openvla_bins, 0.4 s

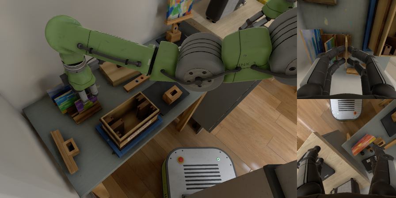R 410 -229 687, -10 54 83, -99 -2 -11, 126, tips 18 -74 147, 18 74 147, -18 74 147, -18 -74 147. L -214 -11 626, -10 54 84, 67 66 -34, 1, tips 18 8 147, 18 -9 148, -18 -9 148, -18 9 147. Base. Camera 649, 11 -54 -83

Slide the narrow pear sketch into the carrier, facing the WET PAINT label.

128 128 128 128 128 128 255 128 128 128 128 128 128 128 128 128 128 128 128 130 115 108 128 129 130 0 128 111 119 128 151 115 128 151 115 128 110 116 128 128 128
